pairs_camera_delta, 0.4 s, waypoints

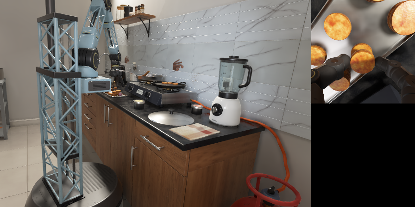R -374 -147 1784, -6 97 24, 28 -21 94, 40, tips 0 -34 176, 30 114 166, 0 30 178, -30 112 168. Base. Camera 1157, 7 -97 -23

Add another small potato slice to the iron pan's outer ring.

position x=+49 y=-109 z=+0 rotation rx=+0.7 ry=+3.9 rz=+0.5 grip=-15 thumb thumb_x=+0 thumb_y=+5 thumb_z=-1 index index_x=+0 index_y=-2 index_z=+1 middle middle_x=+0 middle_y=-8 middle_z=-2 ring ring_x=+0 ring_y=-3 ring_z=+1
